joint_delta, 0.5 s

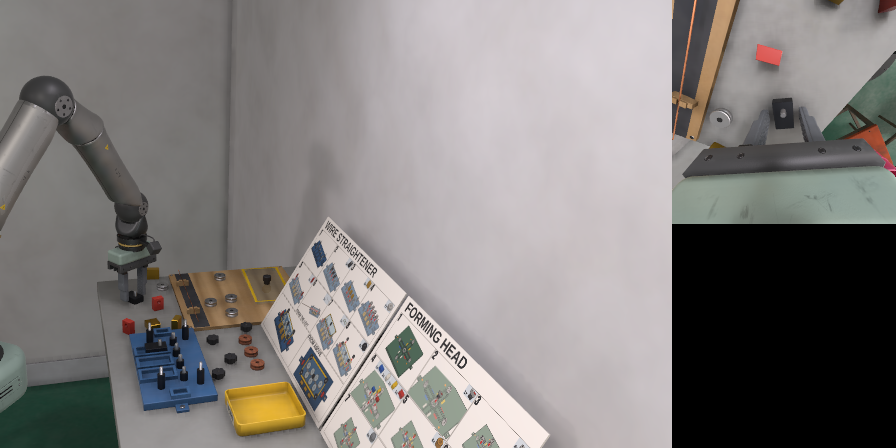R joints 17 33 5 113 -5 35 100, 498 -100 13, 0 1 -100, -95 31 0, 42. Torso joints 521. Base. Camera -945 -993 807, 91 25 -33, 29 -96 7

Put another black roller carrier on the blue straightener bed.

R499501500500500499500472 B500500500
